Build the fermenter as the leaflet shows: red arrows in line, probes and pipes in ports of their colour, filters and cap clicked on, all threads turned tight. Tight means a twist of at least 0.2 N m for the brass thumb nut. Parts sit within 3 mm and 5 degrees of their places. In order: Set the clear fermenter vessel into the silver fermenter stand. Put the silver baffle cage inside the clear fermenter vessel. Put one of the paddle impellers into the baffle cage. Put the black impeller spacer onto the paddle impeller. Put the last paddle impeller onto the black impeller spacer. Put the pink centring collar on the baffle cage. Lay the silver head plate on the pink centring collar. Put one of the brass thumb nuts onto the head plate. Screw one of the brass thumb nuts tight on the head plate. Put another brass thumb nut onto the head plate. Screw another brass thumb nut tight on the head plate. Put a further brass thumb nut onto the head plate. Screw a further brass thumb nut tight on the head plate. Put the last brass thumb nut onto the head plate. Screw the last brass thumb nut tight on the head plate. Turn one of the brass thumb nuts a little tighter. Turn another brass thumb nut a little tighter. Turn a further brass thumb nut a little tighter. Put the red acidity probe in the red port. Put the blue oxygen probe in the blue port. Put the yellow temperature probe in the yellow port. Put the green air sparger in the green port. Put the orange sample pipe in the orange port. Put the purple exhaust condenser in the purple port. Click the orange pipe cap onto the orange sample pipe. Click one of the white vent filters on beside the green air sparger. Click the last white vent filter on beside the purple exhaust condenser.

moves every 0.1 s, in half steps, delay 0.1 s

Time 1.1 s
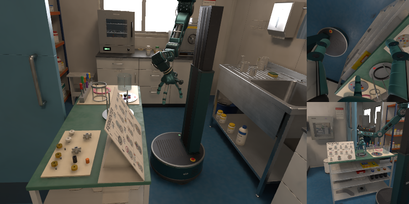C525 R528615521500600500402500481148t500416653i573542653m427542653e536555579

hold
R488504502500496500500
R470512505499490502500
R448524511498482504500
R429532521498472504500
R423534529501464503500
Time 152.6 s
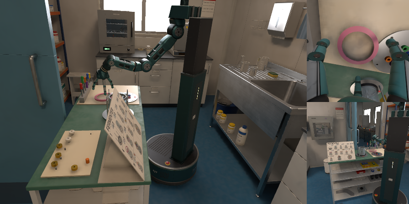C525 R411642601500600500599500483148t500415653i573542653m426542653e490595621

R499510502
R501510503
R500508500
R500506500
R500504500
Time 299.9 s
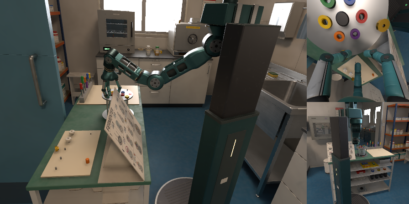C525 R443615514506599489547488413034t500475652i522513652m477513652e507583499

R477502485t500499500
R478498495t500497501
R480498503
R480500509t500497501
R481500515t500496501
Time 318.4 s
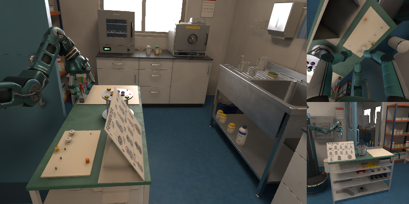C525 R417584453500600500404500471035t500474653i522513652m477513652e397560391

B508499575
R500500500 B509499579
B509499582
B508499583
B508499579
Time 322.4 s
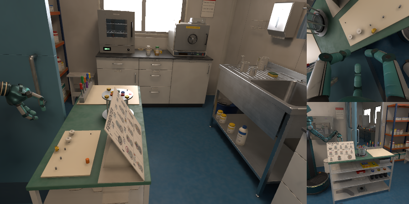C525 R371615451541586530430551450043t500470653i525515652m474515653e363603376

R549558473519512467500
R549560473519512467500
R549562473519512467500
R546566474519510467500
R543570474517510471500
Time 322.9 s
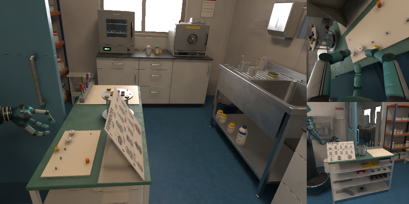C525 R384630444566565538444576468043t500470653i525515652m474515653e369615362

R530564481513508478500
R519552488506506485500
R508532495
hold
hold
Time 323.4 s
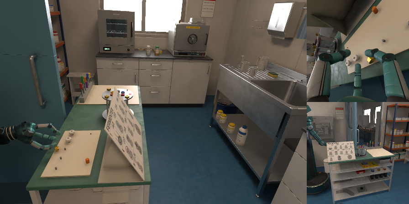C525 R390642441577551539455586477043t500470653i525515652m474515653e371618358

hold
R501512498
R501526498
R501530498
R499526497
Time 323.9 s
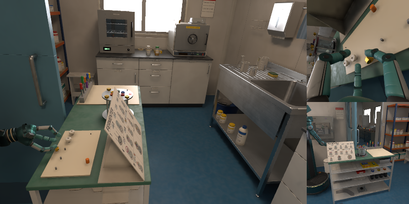C525 R390646441577551539454586476043t500470653i525515652m474515653e371617359

R499524497
R500524500
R499524502
R499526502
R500518500
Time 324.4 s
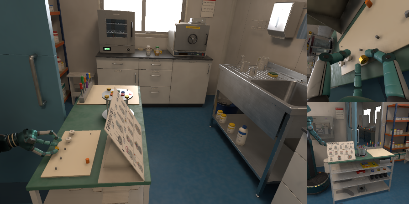C525 R390652441577551539454586477043t500470653i525515652m474515653e370616361

hold
hold
Rt500493500i496498501m504498501
hold
hold
Ri496498501m504498501
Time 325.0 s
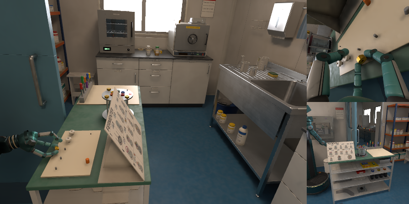C525 R390653441577551539454586476042t500463653i522513653m478513653e370616361

Ri496498501m504498501
hold
Ri496498501m504498501
hold
hold
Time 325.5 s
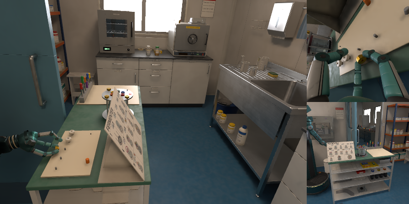C525 R390653441577551539454586476038t500463653i519511655m480511655e370616361

Ri496498501m504498501
Rm504498500
Ri495497500
Ri494497498
hold
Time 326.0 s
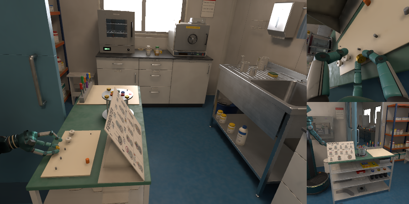C525 R390653441577551539454586476037t500463653i519511657m481511657e370616361

hold
hold
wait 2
R502486501499500502500
R506470501500500504500
R511468504496500511500
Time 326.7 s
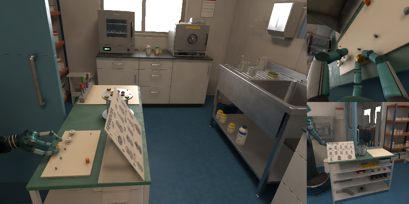C525 R390651441576552538453585476037t500463653i518511657m480511657e371617360

R516480505492500518500
R518486506491500520500
R520490505491500520500
R520490505491500520500
R520492505490500522500
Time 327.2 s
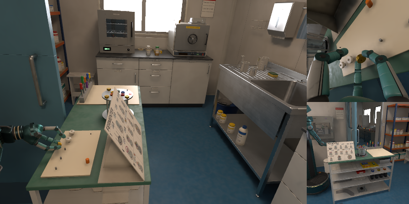C525 R394647442567566534441575470037t500463653i518510657m480511657e375619358

R520492505488500521500
R520492505490500522500
R519494507490500522500
R519496507490500522500
R520496505491500520500
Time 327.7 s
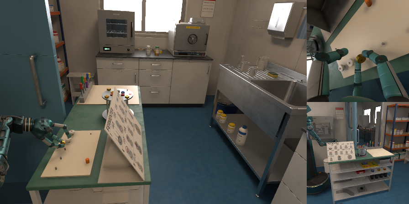C525 R398646443554580527429560464037t500463653i518510657m480511657e378619360

R520496505490500522500
R520496505490500522500
R519498507490500522500
R520500505490500522500
R520502505490500522500
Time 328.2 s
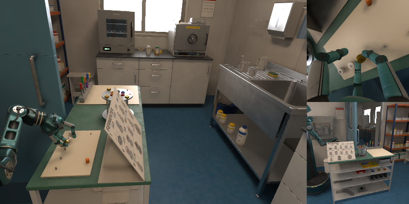C525 R403646444536591518418540459037t500463653i518510657m480511657e383617365

R520502505490500522500
R520504505490500522500
R520504505490500522500
R519504507489500519500
R519506507488500521500
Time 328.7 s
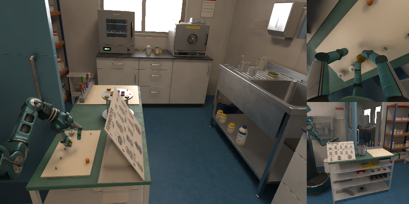C525 R407647445520598510413522456037t500463653i518510657m480511657e388615369

R520508505490500522500
R520512505491500520500
R519516504492500518500
R511524502
R504530500
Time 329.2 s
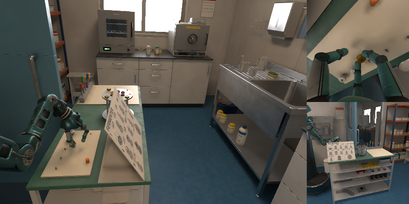C525 R412650447502600501411502455037t500463653i518510657m480511657e394611375

R502524501500500500500
R505512503
R506504506
R506504506
R506504506
